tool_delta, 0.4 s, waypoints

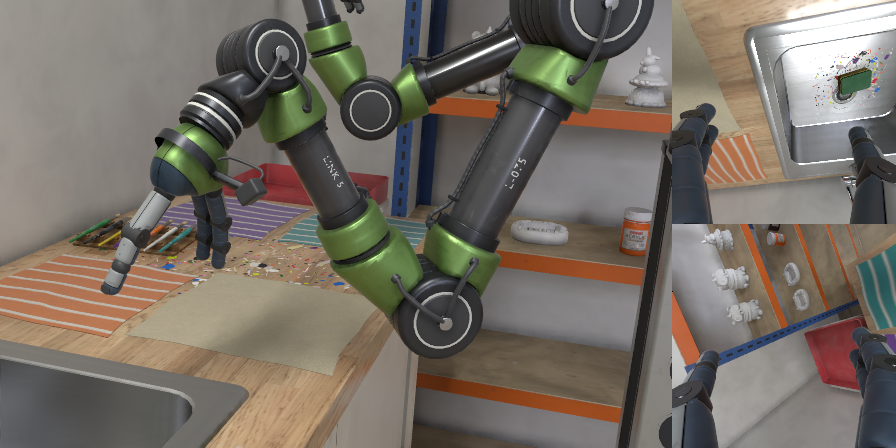R 64 -63 1493, 50 64 58, -44 77 -47, 126, tips 0 -75 146, 12 74 147, -12 74 147. L -164 267 772, -24 97 7, -50 -6 -86, 126, tips 0 75 145, 12 -74 147, -12 -74 147. Base. Camera 1330, 1 27 96, 100 -5 0

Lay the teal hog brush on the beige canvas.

R387688494507460418500 L500500500500500500500 B500500500
